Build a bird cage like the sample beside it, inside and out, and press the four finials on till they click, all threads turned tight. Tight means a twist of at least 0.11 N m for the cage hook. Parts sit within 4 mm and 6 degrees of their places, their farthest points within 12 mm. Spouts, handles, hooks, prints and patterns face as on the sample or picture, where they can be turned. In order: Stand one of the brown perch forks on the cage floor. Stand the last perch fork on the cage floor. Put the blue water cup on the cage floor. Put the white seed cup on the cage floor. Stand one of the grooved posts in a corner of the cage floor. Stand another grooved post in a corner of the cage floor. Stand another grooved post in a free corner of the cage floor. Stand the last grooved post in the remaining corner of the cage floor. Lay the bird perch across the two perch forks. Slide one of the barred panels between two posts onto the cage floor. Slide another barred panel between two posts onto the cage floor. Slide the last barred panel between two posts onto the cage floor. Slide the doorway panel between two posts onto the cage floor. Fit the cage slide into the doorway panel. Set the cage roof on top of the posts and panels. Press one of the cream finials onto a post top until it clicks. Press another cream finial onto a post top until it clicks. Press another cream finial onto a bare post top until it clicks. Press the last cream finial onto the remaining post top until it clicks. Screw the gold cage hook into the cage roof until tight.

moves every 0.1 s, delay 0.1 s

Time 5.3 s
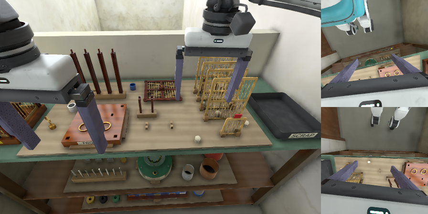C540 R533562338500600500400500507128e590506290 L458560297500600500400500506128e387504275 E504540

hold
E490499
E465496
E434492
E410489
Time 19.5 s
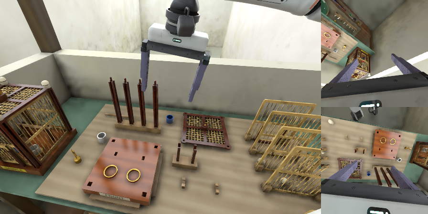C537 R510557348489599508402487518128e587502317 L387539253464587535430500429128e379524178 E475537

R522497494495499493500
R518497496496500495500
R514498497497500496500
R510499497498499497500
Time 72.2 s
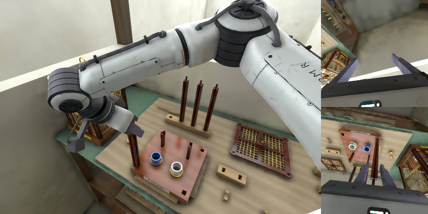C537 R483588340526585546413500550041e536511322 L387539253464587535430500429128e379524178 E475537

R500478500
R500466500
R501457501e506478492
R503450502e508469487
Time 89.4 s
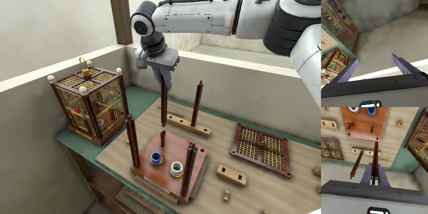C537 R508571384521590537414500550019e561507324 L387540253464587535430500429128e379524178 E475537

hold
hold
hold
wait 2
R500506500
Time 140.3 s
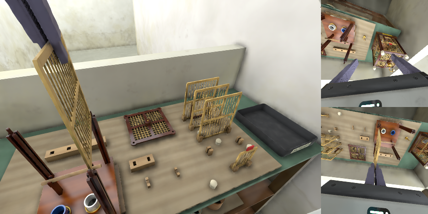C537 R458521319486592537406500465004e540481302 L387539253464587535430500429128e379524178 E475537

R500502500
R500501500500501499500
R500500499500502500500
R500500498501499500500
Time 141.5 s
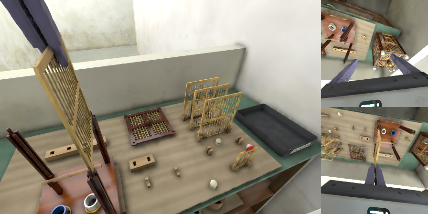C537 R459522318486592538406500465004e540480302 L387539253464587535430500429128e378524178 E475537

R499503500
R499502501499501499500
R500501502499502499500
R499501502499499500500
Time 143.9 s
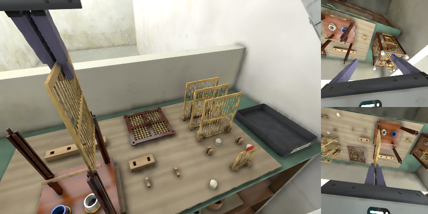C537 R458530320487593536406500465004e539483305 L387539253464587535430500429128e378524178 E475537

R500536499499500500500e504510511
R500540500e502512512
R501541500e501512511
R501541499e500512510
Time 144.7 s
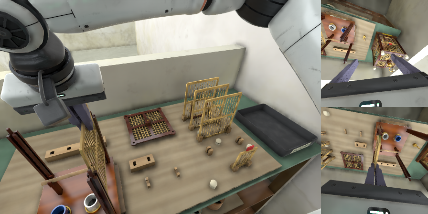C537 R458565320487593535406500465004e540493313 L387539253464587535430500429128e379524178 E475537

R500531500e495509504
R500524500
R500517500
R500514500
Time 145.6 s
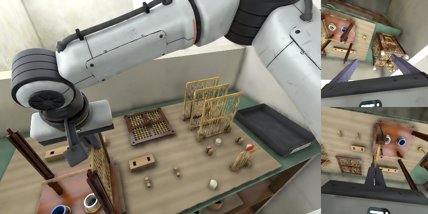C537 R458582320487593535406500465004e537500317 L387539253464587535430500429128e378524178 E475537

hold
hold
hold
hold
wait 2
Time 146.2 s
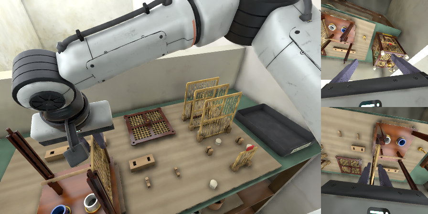C537 R458582320487593535406500465028e537500317 L387539253464587535430500429128e379524178 E475537

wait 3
R500491500
R500481500500499500500
R501472501500497500500
R503465502500494500500
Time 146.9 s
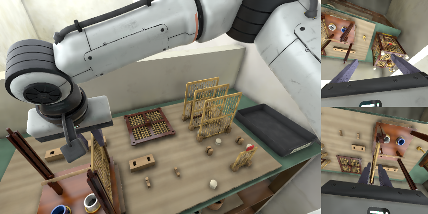C537 R458578320487593535407500464028e538499316 L387539253464587535430500429128e379524178 E475537

R511463507500490500500e525487499
R521466513500486500500
R532478518500484500500
R540492522500483499500
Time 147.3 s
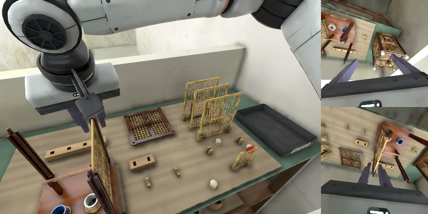C537 R463562323481593533413500450028e549494317 L387540253464587535430500429128e379524178 E475537

R542502525500483499500
R542508525500483500500e555522505
R542509524500483500500e553522500
R543508524500483499500e549523496
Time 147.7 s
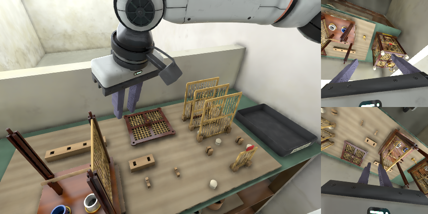C537 R481562333473593527429500429028e575502321 L387539253465587535430500429128e379524178 E475537

R542508525500483499500e545524493
R542508524500483499514e541524490
R543506524501484499500e537522488
R543505524501484500500e532520487
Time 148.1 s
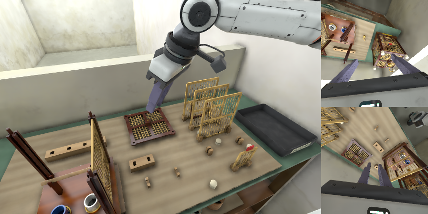C537 R498565343468593519447499415028e596513318 L387539253464587535430500429128e378524178 E475537

R543506525500483500500e526519488
R543507525500483499500e520515489
R543507525500483499500e515511491
R543506524501482499500
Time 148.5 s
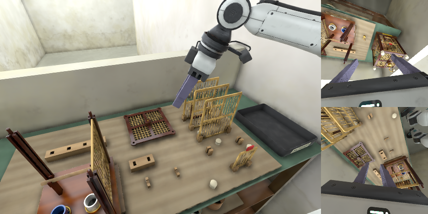C537 R520568355463593510474500404042e608521312 L387539253464587535430500429128e378524178 E475537

R543506524501482499500
R543507525501483499500
R543507525501483500500
R543507525500483500500
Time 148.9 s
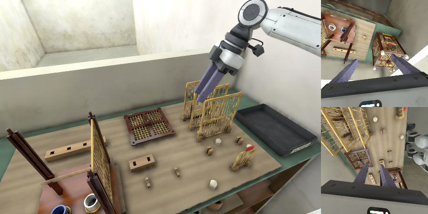C537 R539571367462593500500500400042e611526310 L387540253464587535430500429128e378524178 E475537

R541507524500484499500e489499508
R538507522501485499500e486495510
R532506519501487499500
R526504516501490499500
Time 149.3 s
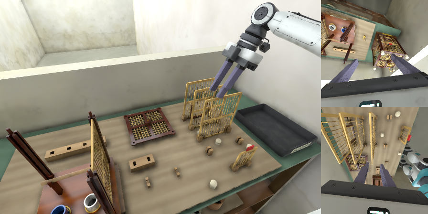C537 R558574377463592490525500403042e607526314 L387539253464587535430500429128e379524178 E475537

R519503512501494499500
R512503508501497499500
R506501504501498499500
hold
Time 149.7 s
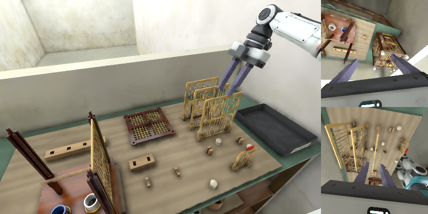C537 R567575382464592487535500406042e601525318 L387539253464587535430500429128e378524178 E475537

hold
hold
hold
R500507500
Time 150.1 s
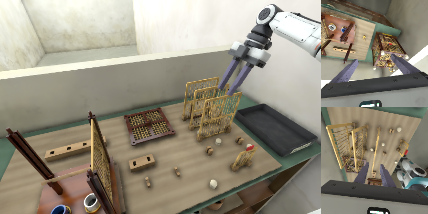C537 R567575383465593487536500407042e601525318 L387539253464587535430500429128e379524178 E475537

R500514500500501500500
R500521500
R500524500
R500523500
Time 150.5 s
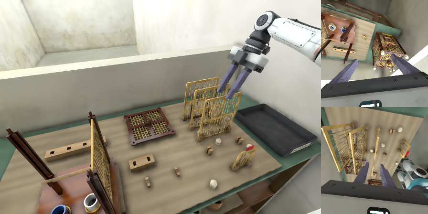C537 R567581383465593487535500406042e602528318 L387539253464587535430500429128e378524178 E475537

R500518500
R500513500
R500509500
hold
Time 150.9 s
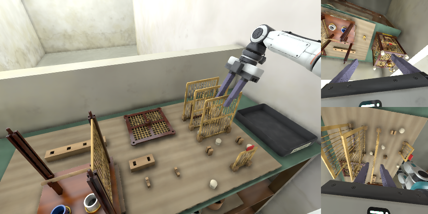C537 R567589383465593487535500406042e603531317 L387539253464587535430500429128e378524178 E475537

R500501500
R500500500500500500460
R500500500499500500460
R500500500499500500460
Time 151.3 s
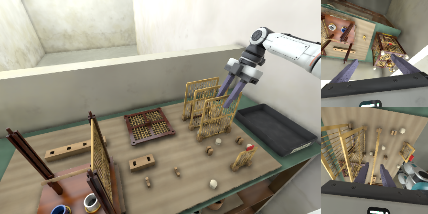C537 R567591383465593487535500406042e603531317 L387539253464587535430500429128e378524178 E475537

R500500500500500500464
hold
hold
hold
hold
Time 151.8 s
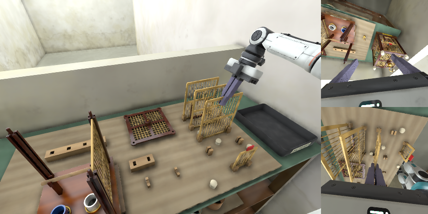C537 R567591383465593487535500406004e603531318 L387539253464587535430500429128e378524178 E475537

R500491500
R499482500
R495473499500501500500e498486499
R489466497500502500500e498485500
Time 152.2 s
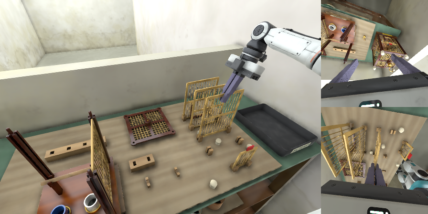C537 R567585382465593487535500406004e603530318 L387539253464587535430500429128e378524178 E475537

R477465494500503500500e500489497
R467468490500505500500e500489499
R462469488500506500500e499488499
R462469488500506500500e496488500
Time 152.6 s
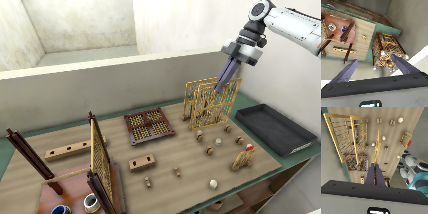C537 R555570379465593489529500404004e602524317 L387539253464587535430500429128e378524178 E475537

R466473490500505501500e494490502
R472478492500504501500e493491503
R480484495
R488490497499501500500
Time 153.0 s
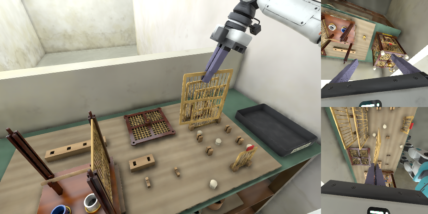C537 R541559375464593492522500402004e600519317 L387539253464587535430500429128e378524178 E475537

R494495498499501500500
R498498499
hold
hold
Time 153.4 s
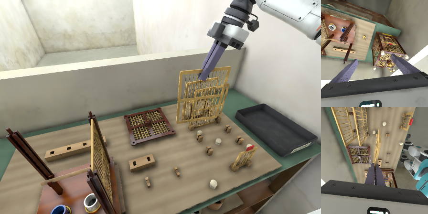C537 R539557374464593492521499402004e599518318 L387539253464587535430500429128e378524178 E475537

B500500501
B500500508
B500500522
R499500500 L499500499 B500500538
R498500500 B500500551
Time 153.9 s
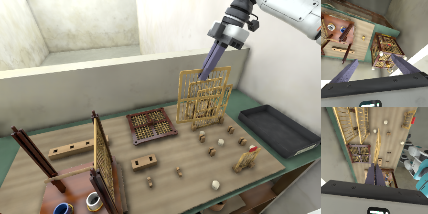C537 R539557374463593492521500402004e598518318 L387539253464587535430500429128e378524178 E475537

R498500500 L499500499 B500500560
L500500499 B500500566
B500500568
R499499500501500500500 B500500566
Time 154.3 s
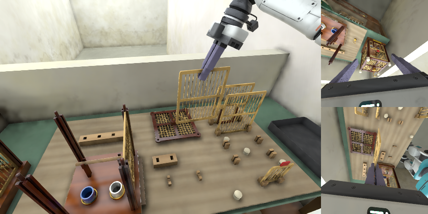C537 R539557374464593491521499402004e598518318 L387539253464587535430500429128e379524178 E475537

B500500561
B500500551
R501500500 B500500538
R502500500 B500500523
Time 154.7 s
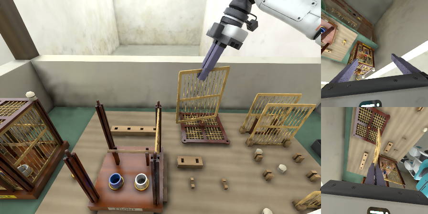C537 R538557374464593492521500402004e598518318 L387539253464587535430500429128e379525178 E475537

R502500500 L501500501 B500500509
R502500500 L501500502
hold
L500500500
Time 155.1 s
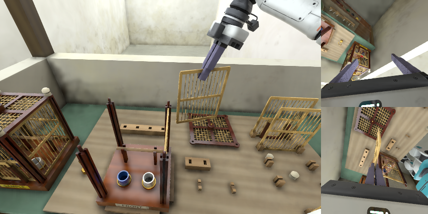C537 R539557374464593492521500402004e599518318 L387539253464587535430500429128e378524178 E475537

hold
hold
hold
R495494499
R488487497500501500500
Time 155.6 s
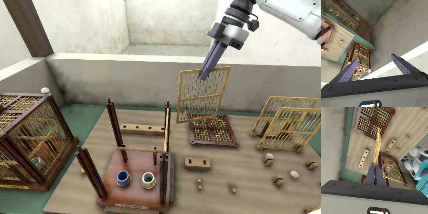C537 R539557374464593492521500402004e599518318 L387539253464587535430500429128e378524178 E475537

R481479495500502500500
R475473493500503500500
R471468492500505500500
R469465492500505500500
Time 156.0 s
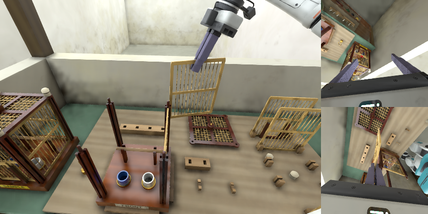C537 R530547372464593494517500402004e594514319 L387539253464587535430500429128e378524178 E475537

R468464492500505500500e476478501
R467464492500506500500e474477500
R467464492500506501500e472478500
R466464492500505501500e469478498
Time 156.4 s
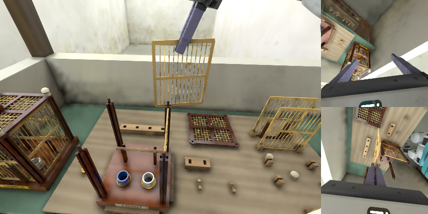C537 R517533369464593496510500400004e584505320 L387539253464587535430500429128e379524178 E475537

R466466492500505500500
R464468490501505500500
R462473488501506500500
R461479486500506500500
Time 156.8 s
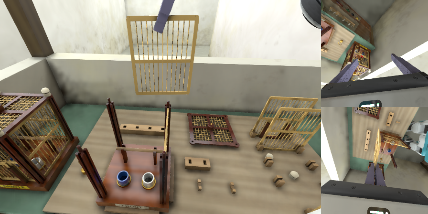C537 R499516364463593500501500400004e568496318 L387539253464587535430500429128e379524178 E475537

R464486486500505501500
R469493488500504501500e482492493
R478497491
R485499494500501500500
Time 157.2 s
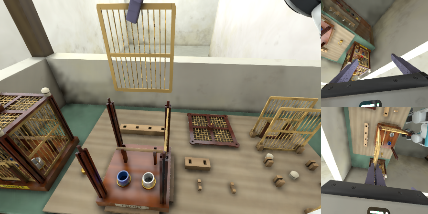C537 R484511358463593502493500400004e556491315 L387539253464587535430500429128e378524178 E475537

R493500497
R498500499
hold
hold
hold
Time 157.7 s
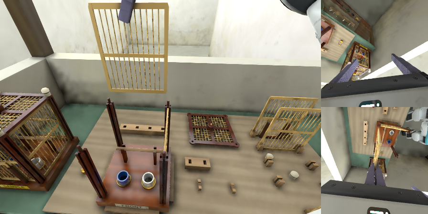C537 R481510357463593503493500400004e553490314 L387539253464587535430500429128e379524178 E475537

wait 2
R501509500500501501500
R500517501
R499519502499500500500
R497519501499500498500
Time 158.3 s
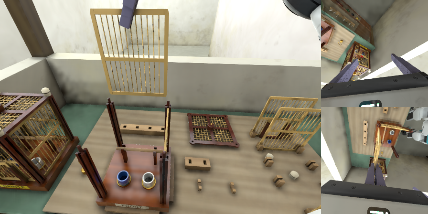C537 R481514357462593503492500400004e557492316 L387539253464587535430500429128e378524178 E475537

R497515500
R500509500
R502504500
hold
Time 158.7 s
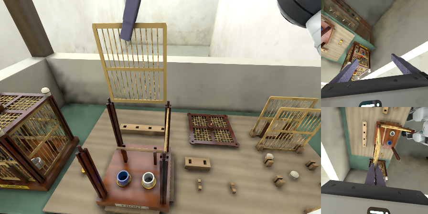C537 R481521357464593503492500400004e559495318 L387539253464587535430500429128e379524178 E475537

hold
hold
R499500499499499499500
R499501500
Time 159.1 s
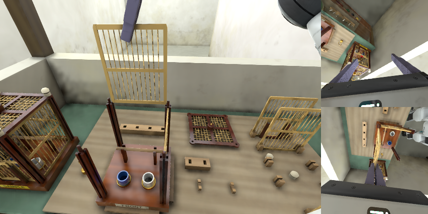C537 R481521357464593503492500400004e559495318 L387539253464587535430500429128e379524178 E475537

R498502500
R499502500
R500501500500501500500
R500500500500502500500
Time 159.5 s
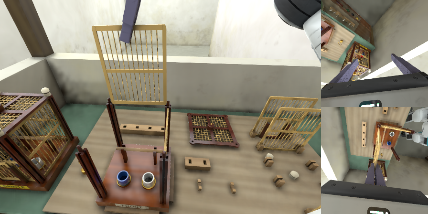C537 R480522357465594501493499400004e558495318 L387539253464587535430500429128e379524178 E475537

R499500500500499500500
R499500500500496500500
R499500500500499500500
R499500500500504500500
